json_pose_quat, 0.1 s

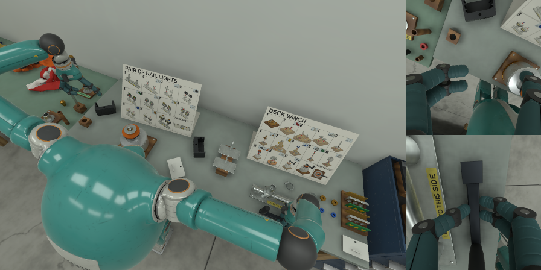R 225 -655 22, 0 -1 -100, -100 -3 0, 12, tips 0 -13 142, 12 16 145, -12 16 144. L 312 377 263, 1 0 -100, 42 -91 1, 77, tips 0 79 144, 12 -15 131, -12 -15 130. Base. Camera -119 -320 954, 54 14 -83, 37 -93 9
{"right": {"position": [0.225, -0.655, 0.022], "rotation": [0.004, 0.716, -0.698, 0.006], "gripper": 0.012, "thumb": [0.000, -0.013, 0.142], "index": [0.012, 0.016, 0.145], "middle": [-0.012, 0.016, 0.144]}, "left": {"position": [0.312, 0.377, 0.263], "rotation": [0.003, 0.976, 0.217, 0.002], "gripper": 0.077, "thumb": [0.000, 0.079, 0.144], "index": [0.012, -0.015, 0.131], "middle": [-0.012, -0.015, 0.130]}, "base": [0.000, 0.000, 0.000]}

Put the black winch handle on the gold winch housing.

{"right": {"position": [0.225, -0.655, 0.016], "gripper": 0.027, "thumb": [0.000, -0.024, 0.146], "index": [0.012, 0.021, 0.146], "middle": [-0.012, 0.021, 0.146]}}
